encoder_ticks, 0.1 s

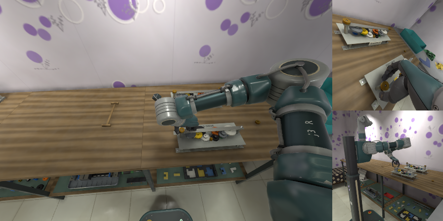R joints 99 32 -112 122 70 -104 152, 445 -113 109, 0 0 -100, 46 -89 0, 51, tips 15 12 125, 24 78 126, 6 78 125, -10 40 66, -21 39 59. Torso joints 671. Base. Camera 132 -9 591, 67 -5 -74, -7 -100 0
3170,2411,773,3437,2840,863,3783,51,15,12,125,24,78,126,6,78,125,-10,40,66,-21,39,59,671,0,0,2048

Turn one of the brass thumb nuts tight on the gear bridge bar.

3184,2419,758,3488,2782,899,3704,47,15,12,125,24,72,126,7,74,126,-10,40,66,-21,39,59,671,0,0,2048
